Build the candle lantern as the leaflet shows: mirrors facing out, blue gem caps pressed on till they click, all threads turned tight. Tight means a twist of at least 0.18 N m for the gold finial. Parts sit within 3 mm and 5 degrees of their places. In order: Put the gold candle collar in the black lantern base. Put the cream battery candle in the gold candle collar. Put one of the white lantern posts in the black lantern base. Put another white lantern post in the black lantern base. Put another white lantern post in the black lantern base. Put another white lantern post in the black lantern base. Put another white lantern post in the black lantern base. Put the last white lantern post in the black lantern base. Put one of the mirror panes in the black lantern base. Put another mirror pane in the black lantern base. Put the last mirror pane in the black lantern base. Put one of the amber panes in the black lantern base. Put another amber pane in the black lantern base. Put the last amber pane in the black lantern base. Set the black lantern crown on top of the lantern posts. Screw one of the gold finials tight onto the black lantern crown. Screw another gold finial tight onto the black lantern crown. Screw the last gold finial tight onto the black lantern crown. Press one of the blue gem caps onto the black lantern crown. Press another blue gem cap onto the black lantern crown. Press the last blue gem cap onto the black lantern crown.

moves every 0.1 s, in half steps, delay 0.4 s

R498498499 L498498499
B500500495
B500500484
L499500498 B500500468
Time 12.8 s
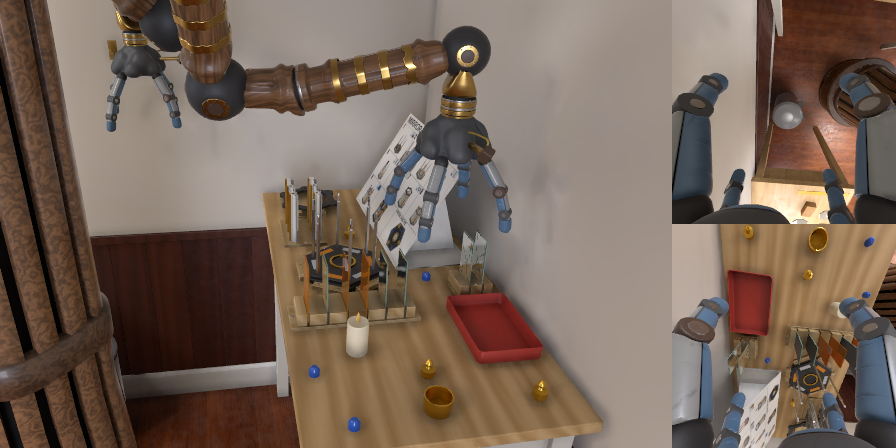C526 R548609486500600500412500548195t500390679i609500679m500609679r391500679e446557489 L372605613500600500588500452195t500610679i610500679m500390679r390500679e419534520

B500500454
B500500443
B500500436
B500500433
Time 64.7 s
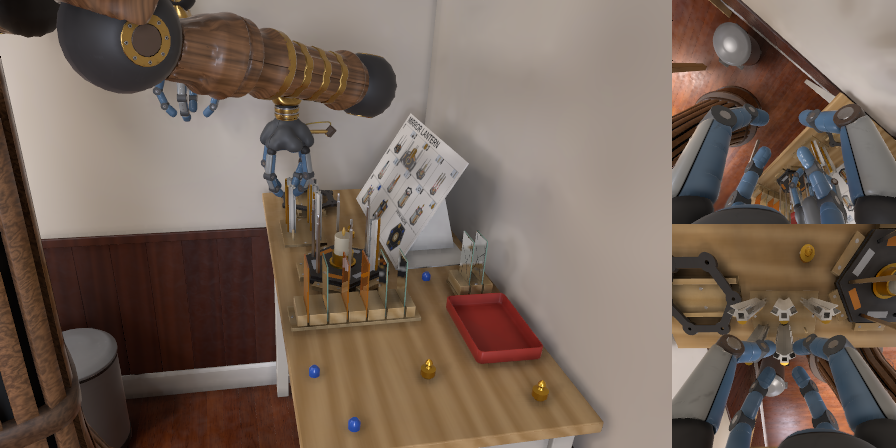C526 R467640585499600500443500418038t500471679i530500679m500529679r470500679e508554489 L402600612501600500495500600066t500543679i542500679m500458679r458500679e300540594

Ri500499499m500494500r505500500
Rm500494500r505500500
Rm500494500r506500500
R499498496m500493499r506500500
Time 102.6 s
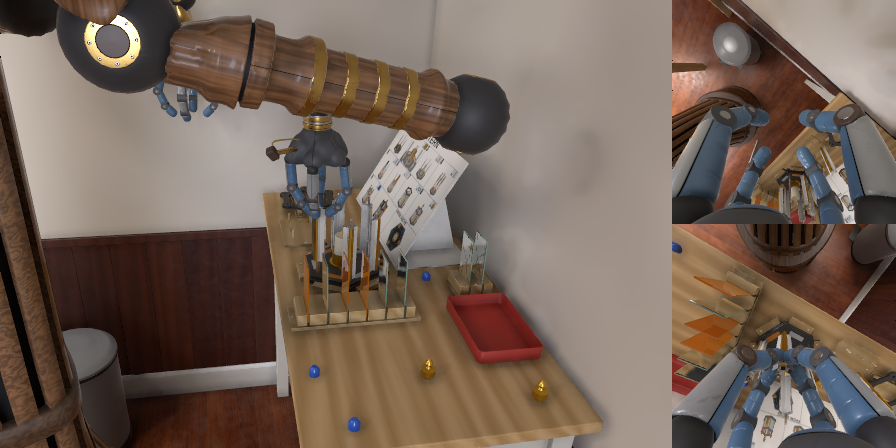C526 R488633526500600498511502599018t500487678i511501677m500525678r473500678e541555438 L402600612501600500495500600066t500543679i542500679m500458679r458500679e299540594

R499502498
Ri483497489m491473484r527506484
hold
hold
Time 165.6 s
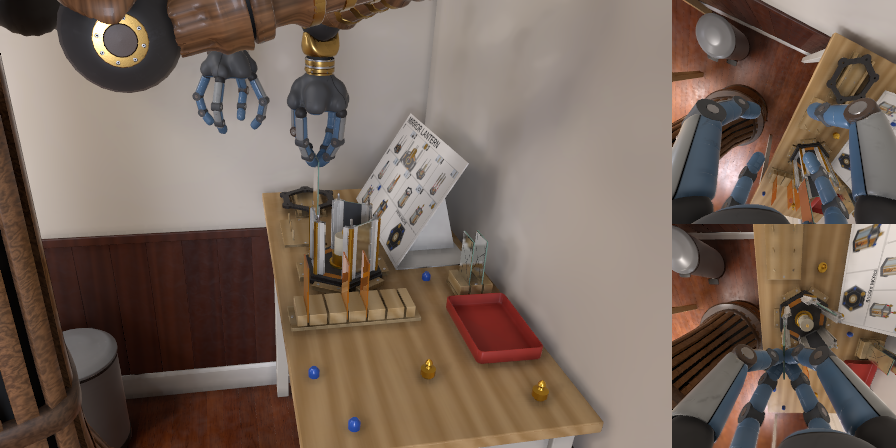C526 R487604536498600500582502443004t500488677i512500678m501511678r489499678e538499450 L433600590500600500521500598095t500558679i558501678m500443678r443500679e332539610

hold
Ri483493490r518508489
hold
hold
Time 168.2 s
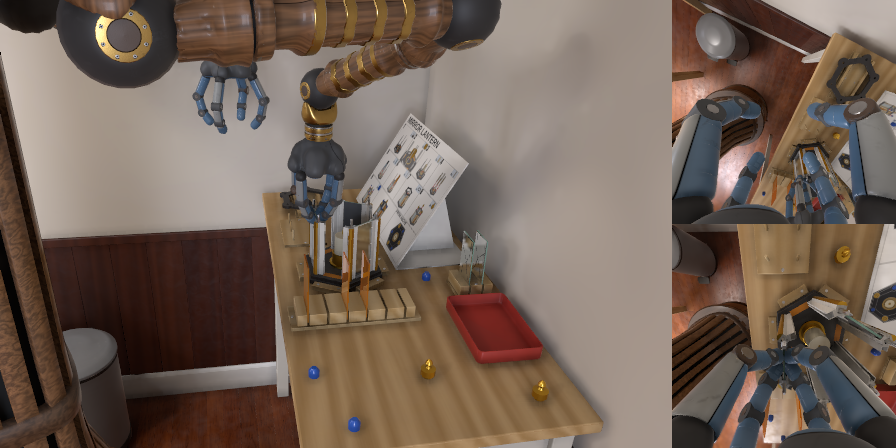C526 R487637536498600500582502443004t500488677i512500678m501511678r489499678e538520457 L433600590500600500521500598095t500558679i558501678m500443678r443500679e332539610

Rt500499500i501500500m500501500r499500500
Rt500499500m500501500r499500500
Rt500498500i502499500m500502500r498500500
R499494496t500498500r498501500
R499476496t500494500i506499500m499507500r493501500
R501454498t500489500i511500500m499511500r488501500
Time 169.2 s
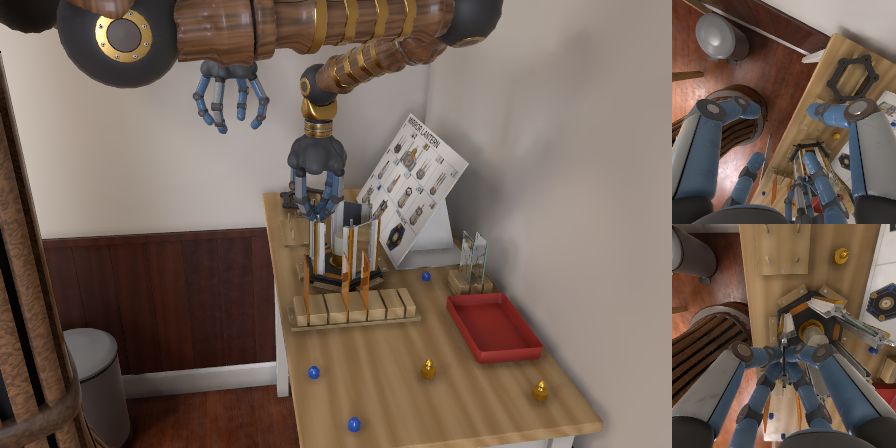C526 R487632536498600501582502443019t500480678i519500678m501518678r482500678e539517455 L433600590500600500521500598095t500558679i558501678m500443678r443500679e332539610

R499482467500442500500
R498502459500424500500e508498479
R496512453500414500500e508500479
R496510451501410498500e510504476
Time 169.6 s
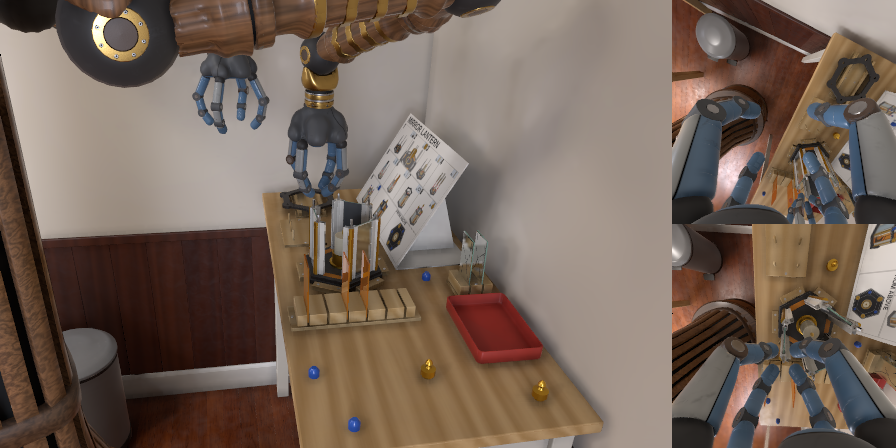C526 R487618534498600501589502454029t500476679i525500679m500524678r476500678e539507451 L433600590500600500521500598095t500558679i558501678m500443678r443500679e332539610

R496510451502410499500e508502477
R496510451500410500500e508500477
R496510451500410500500e508502477
R496510451499410498500e508500477
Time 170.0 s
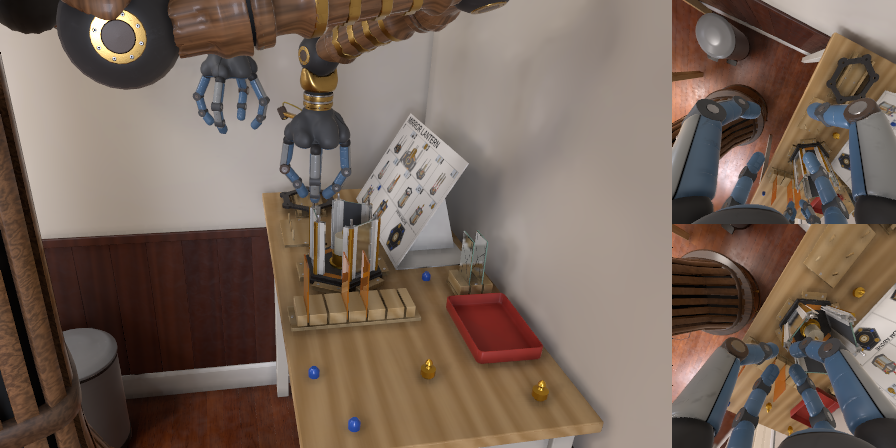C526 R487619525499600501598501517029t500476679i525500679m500524678r476500678e542506445 L433600590500600500521500598095t500558679i558501678m500443678r443500679e332539610

R498510451499410498500e504494480
R496510451500410500500e506492477
R496510453500410500500e504492480
R496510451499410498500e503492482
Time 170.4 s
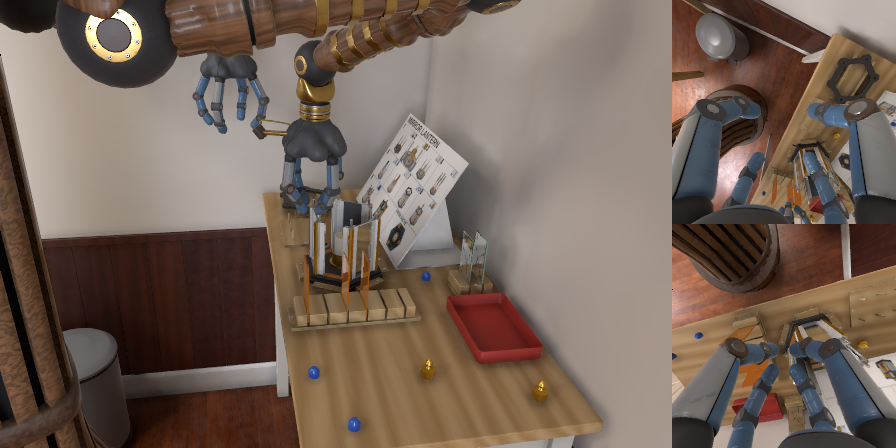C526 R486622514499600501564500577029t500476679i525500679m500524678r476500678e543506439 L433600590500600500521500598095t500558679i558501678m500443678r443500679e331539610

R498510451499410498500e501488483
R496510453500410500500e501486483
R496510453500412500500e500484485
R496512453498414501500e499484490
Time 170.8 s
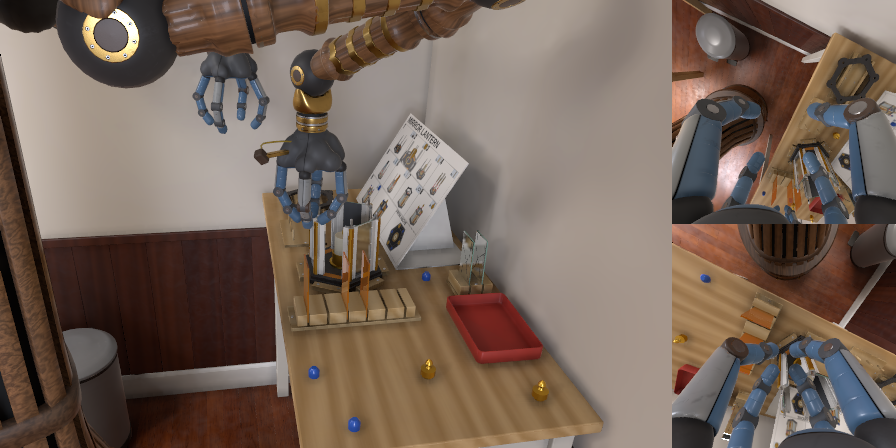C526 R485624504500600500498500600029t500476679i525500679m500524678r476500678e544503434 L433600590500600500521500598095t500558679i558501678m500443678r443500679e331539610

R496522459498428499500e503498495
R498532471500448500500e502510501
R499550484500472500500
R500560492500490500500
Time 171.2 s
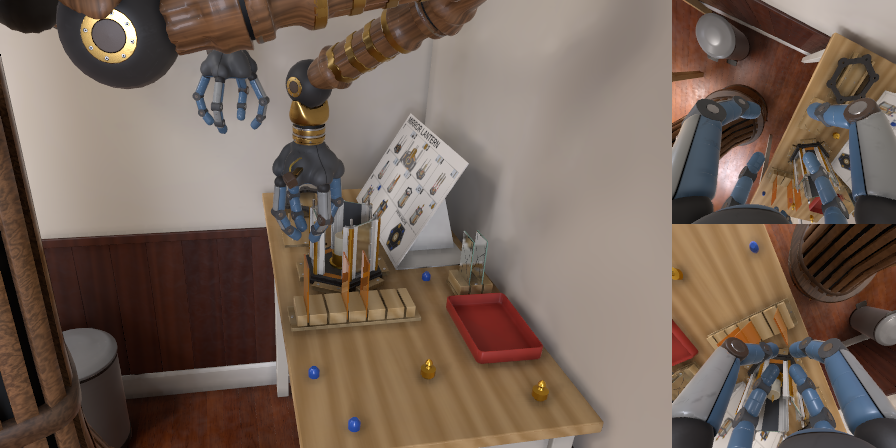C526 R485627494500600500435500576029t500476679i525500679m500524678r476500678e544499430 L433600590500600500521500598095t500558679i558501678m500443678r443500679e331539610

R499542496
R499518496
hold
R498500499
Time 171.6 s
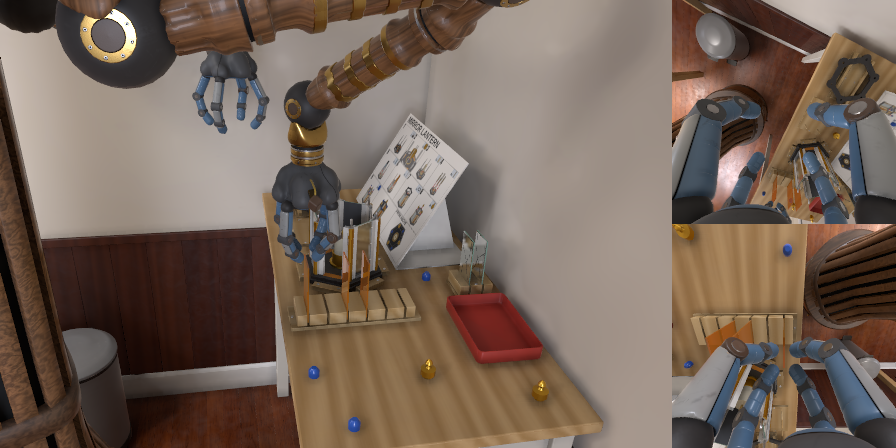C526 R484637490500600500418500557029t500476679i525500679m500524678r476500678e545506432 L433600590500600500521500598095t500558679i558501678m500443678r443500679e331539610

hold
hold
hold
Rt500505500i495500500m500496500r504500500
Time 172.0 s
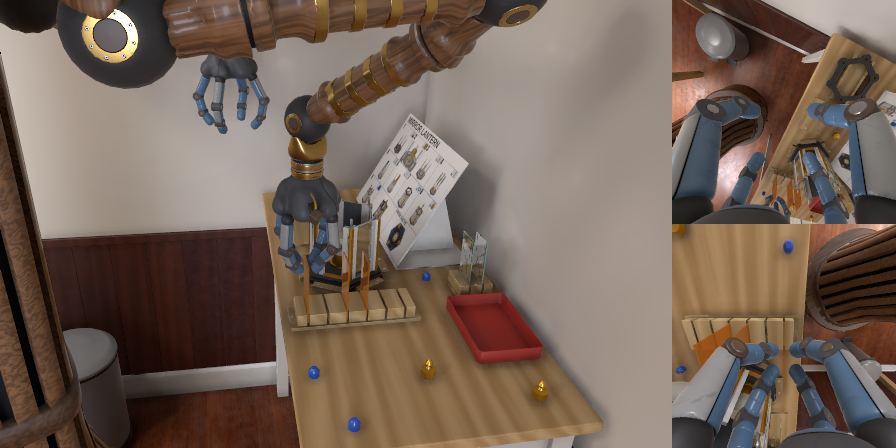C526 R484640490500600500418500557029t500476679i525500679m500524678r476500678e546509432 L433600590500600500521500598095t500558679i558501678m500443678r443500679e331539610

R501500496
Rt500505500i495500500m500496500r504500500
Rt500505500i494500500m500495500r505500500
Rt500505500i494500500
Rt500505500i494500500m500495500r505500500
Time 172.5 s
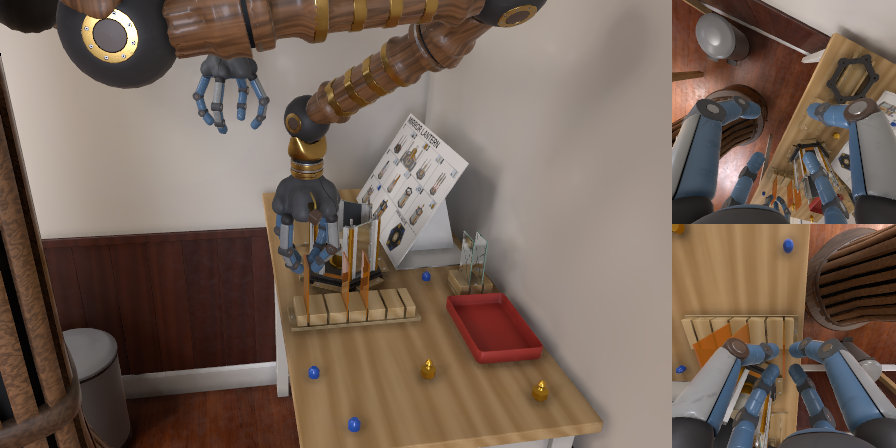C526 R484640490500600500418500557023t500479679i522500679m500522679r478500679e546509432 L433600590500600500521500598095t500558679i558501678m500443678r443500679e331539610

Rt500505500i494500499m500495500r505500500
Rt500505500i494500499m500495500r505500500
Rt500500499i499500499m500495500r505500500
Rt500502499i497499499m500498499r502500499
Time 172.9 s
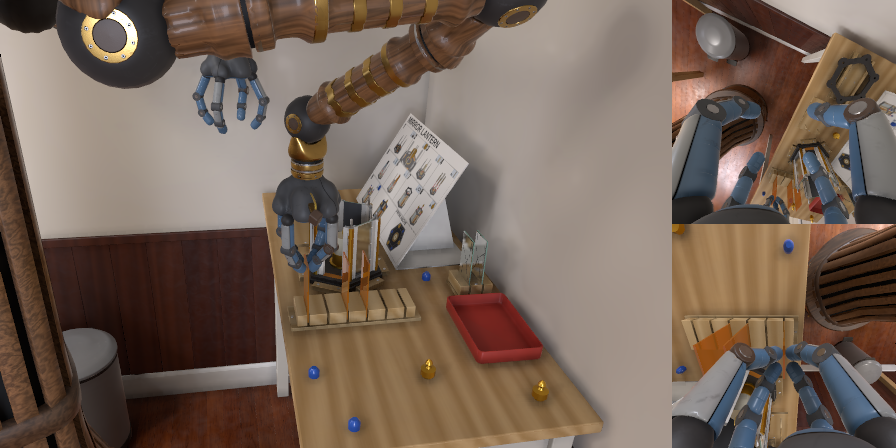C526 R484640490500600500418500557012t500485679i516500680m500517679r483500679e546509432 L433600590500600500521500598095t500558679i558501678m500443678r443500679e331539610

Rt500507496i490499494m499491495r508500495
Rt500513493i482499489m499485490r515501490
Rt500516491i477499486m499480487r520501487
Ri479498487
R499486498t500514492r518501489
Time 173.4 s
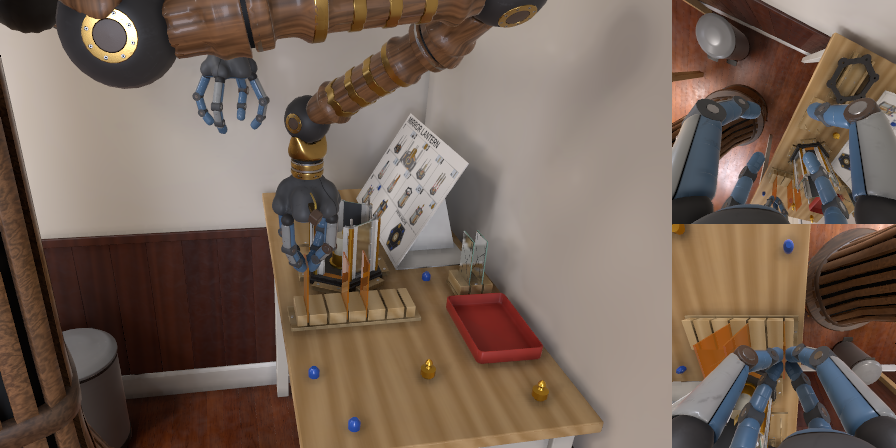C526 R484640490500600500418500557007t500487679i514501680m501514680r487500679e546509432 L433600590500600500521500598095t500558679i558501678m500443678r443500679e331539610

R499464498t500513492r517501489
R501438502e491444492
R507414508e487428485
R517402522e496454464
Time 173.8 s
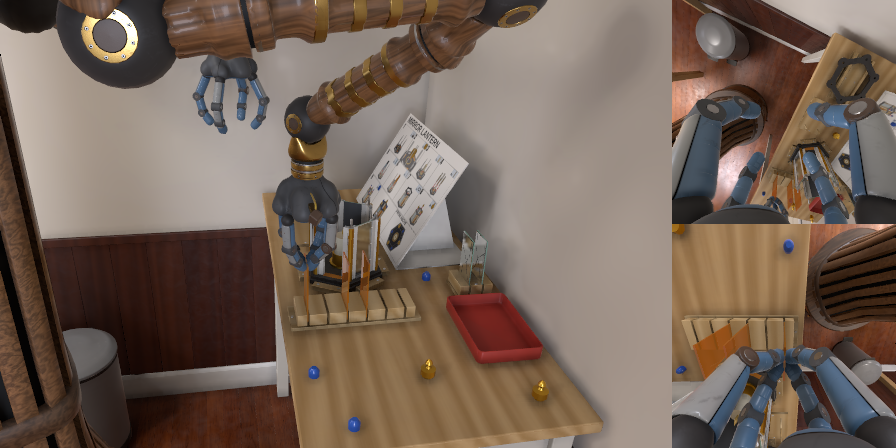C526 R484640490500600500418500557003t500489678i512501678m501512678r489500678e546508432 L433600590500600500521500598095t500558679i558501678m500443678r443500679e331539610

R528404538e498466465
R539412553
R548420569i480496488e496482495
R552428578e503514503
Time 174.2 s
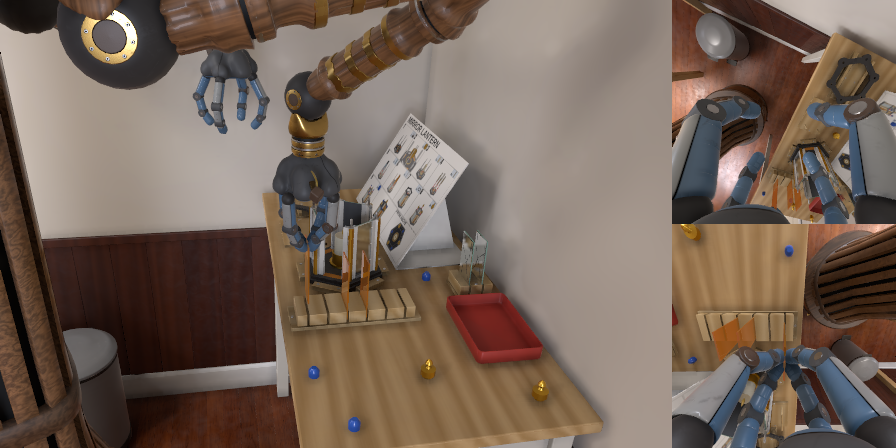C526 R486624492500600500418500557003t500489678i512501678m501512678r489500677e544495427 L433600590500600500521500598095t500558679i558501678m500443678r443500679e331539610

R558436583
R561440586
R562442590e490498545
R560448589e488498551
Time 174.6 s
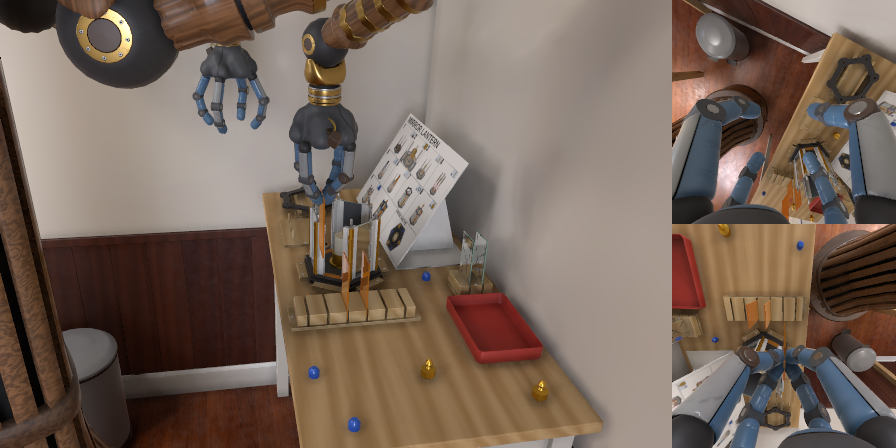C526 R495605506500600500418500557003t500489678i512501678m501512678r489500677e543491425 L433600590500600500521500598095t500558679i558501678m500443678r443500679e331539610

R556454583i480495487r517502490e488504551
R548480571e490516551
R539518553e495532545
R527550534e499542538
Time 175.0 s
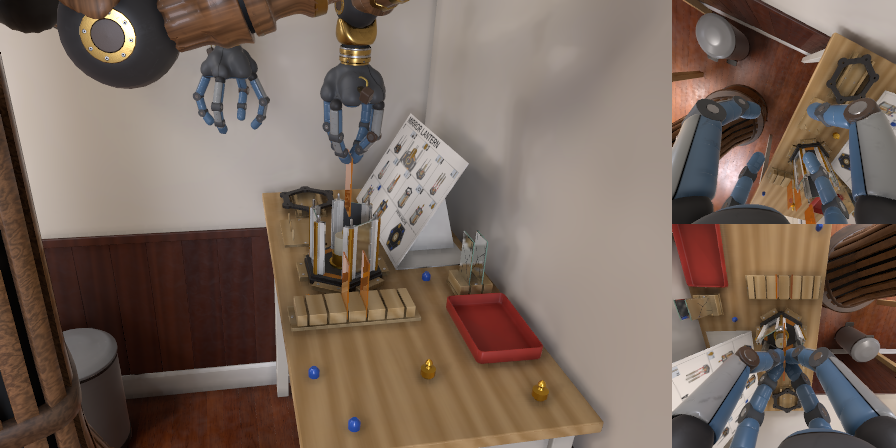C526 R508592526499600499418500557003t500489678i512501679m501512678r489500677e542491433 L433600590500600500521500598095t500558679i558501678m500443678r443500679e331539610

R513568515e502546529
R505560503e503538518
R499534498
R499510496
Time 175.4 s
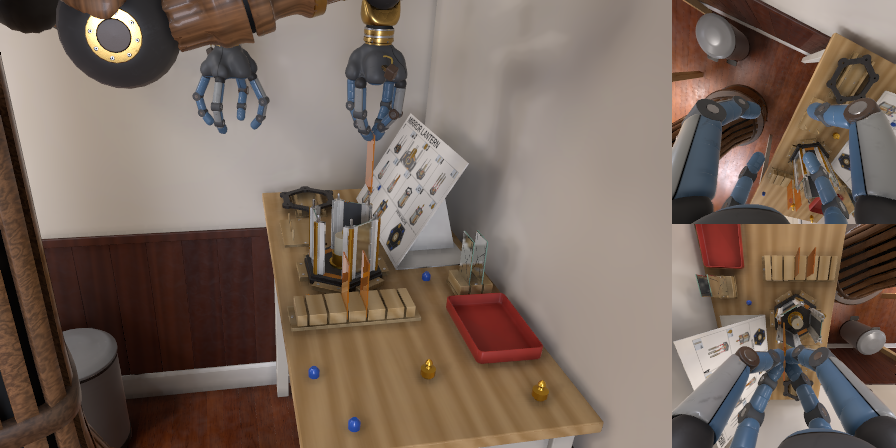C526 R518592541499600499418500557003t500489678i512501678m501512678r489500678e540497443 L433600590500600500521500598095t500558679i558501678m500443678r443500679e332539610

R498502494
hold
hold
R501500496500498500500t501513492i479494487r516503490
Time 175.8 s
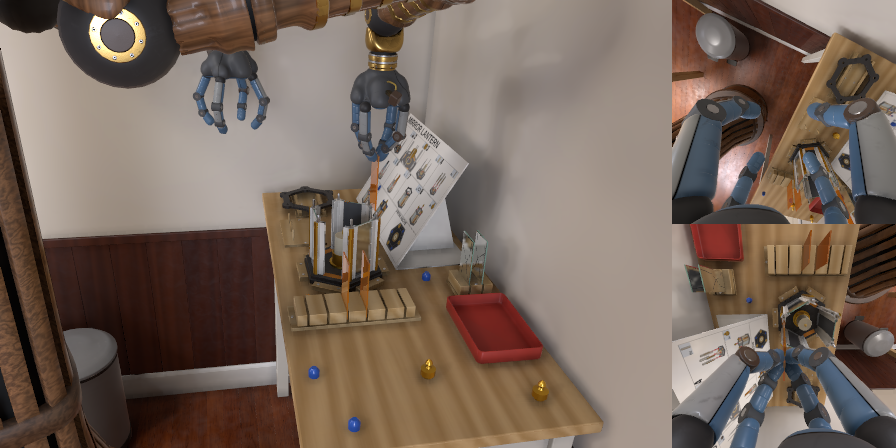C526 R520602542500600499418500557003t500489678i512501678m501512678r489500678e541501444 L433600590500600500521500598095t500558679i558501678m500443678r443500679e331539610

R500502494500496500500
hold
R499502496
R499506496
